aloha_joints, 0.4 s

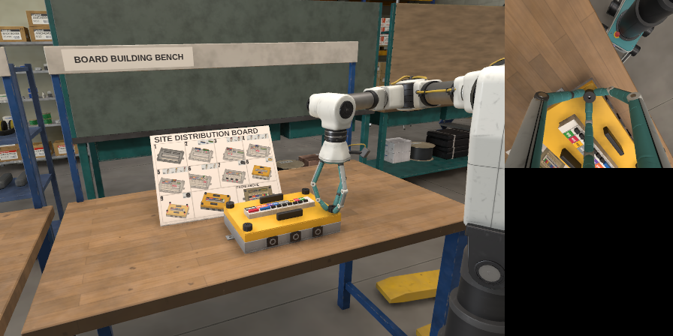R joints 82 46 -87 117 -98 90 163, 404 -115 75, 0 0 -100, 4 100 0, 19, tips 0 -15 199, 15 8 199, -12 7 199. Torso joints 382. Base. Camera -21 723 497, 63 -72 -30, -76 -65 -3
[1.427, 0.805, -1.516, 2.037, -1.711, 1.565, 2.836, 0.11, 0.000, -0.015, 0.199, 0.015, 0.008, 0.199, -0.012, 0.007, 0.199, 0.382, 0.000, 0.000, 0.000]

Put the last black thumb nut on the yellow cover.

[1.433, 0.806, -1.518, 2.042, -1.704, 1.564, 2.687, 0.12, 0.000, -0.017, 0.199, 0.016, 0.009, 0.199, -0.014, 0.008, 0.199, 0.382, 0.000, 0.000, 0.000]
